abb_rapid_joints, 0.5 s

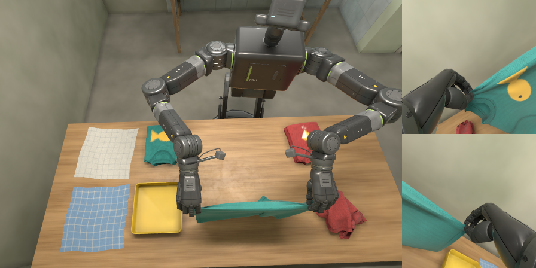R joints 98 46 -77 83 61 -57 35, 676 -253 302, 33 4 -94, 93 11 34, 0, tips 17 47 121, 22 60 126, 4 56 125, -12 52 122, -27 54 109. L joints 112 33 -97 94 52 -72 75, 630 133 302, 33 4 -94, -94 -10 -34, 0, tips 15 -46 122, 18 -60 125, 5 -57 125, -13 -53 122, -28 -56 109. Torso joints 267. Base. Camera 758 -221 1074, -42 -4 -91, -9 100 -1
T_ROB_R: MoveAbsJ [97.9,46.2,-77.5,82.5,61.2,-56.7,35.0], vmax, fine, tool0;
T_ROB_R: g_MoveTo 0.0;
T_ROB_R: Set_thumb [17.0,47.4,121.2];
T_ROB_R: Set_index [22.3,60.4,126.1];
T_ROB_R: Set_middle [4.2,56.0,124.6];
T_ROB_R: Set_ring [-12.3,51.8,121.7];
T_ROB_R: Set_little [-27.4,53.7,109.5];
T_ROB_L: MoveAbsJ [112.3,32.9,-97.1,94.4,51.9,-72.3,75.2], vmax, fine, tool0;
T_ROB_L: g_MoveTo 0.0;
T_ROB_L: Set_thumb [15.4,-45.7,121.5];
T_ROB_L: Set_index [18.4,-60.2,125.2];
T_ROB_L: Set_middle [4.7,-57.5,124.6];
T_ROB_L: Set_ring [-12.6,-53.5,121.6];
T_ROB_L: Set_little [-28.0,-55.7,109.5];
Set_torso [267.4];
Set_base [0.0,0.0,0.0];

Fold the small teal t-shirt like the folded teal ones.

T_ROB_R: MoveAbsJ [98.7,41.5,-76.3,74.6,58.4,-52.0,33.1], vmax, fine, tool0;
T_ROB_R: Set_thumb [19.8,72.0,107.2];
T_ROB_R: Set_index [20.0,39.6,117.7];
T_ROB_R: Set_middle [4.4,48.4,121.0];
T_ROB_L: MoveAbsJ [112.7,31.0,-96.9,87.9,47.6,-68.0,73.6], vmax, fine, tool0;
T_ROB_L: g_MoveTo 0.6;
T_ROB_L: Set_thumb [19.2,-69.9,108.4];
T_ROB_L: Set_index [20.1,-41.5,117.9];
T_ROB_L: Set_middle [4.4,-50.0,121.2];
T_ROB_L: Set_ring [-12.6,-53.8,121.6];
T_ROB_L: Set_little [-27.9,-56.4,109.5];
